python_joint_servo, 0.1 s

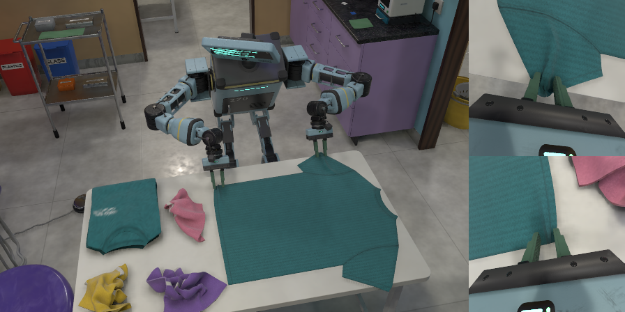R joints 126 44 -89 98 65 -74 58, 660 -238 818, 51 -1 -86, -2 -100 1, 27. L joints 124 56 -86 121 63 -79 66, 561 247 817, 50 0 -87, 0 -100 0, 27. Torso joints 256. Base. Camera 2050 -341 2172, -75 10 -65, 17 98 -5
right.servo_j([2.200, 0.774, -1.556, 1.705, 1.126, -1.290, 1.005])
right.gripper.move(0.027)
left.servo_j([2.163, 0.980, -1.508, 2.109, 1.092, -1.387, 1.160])
left.gripper.move(0.027)
torso.move(0.256)
base.move(0.000, 0.000, 0.000)

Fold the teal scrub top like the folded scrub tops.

right.servo_j([2.197, 0.764, -1.556, 1.695, 1.131, -1.292, 1.005])
right.gripper.move(0.021)
left.servo_j([2.161, 0.965, -1.509, 2.100, 1.096, -1.393, 1.164])
left.gripper.move(0.021)
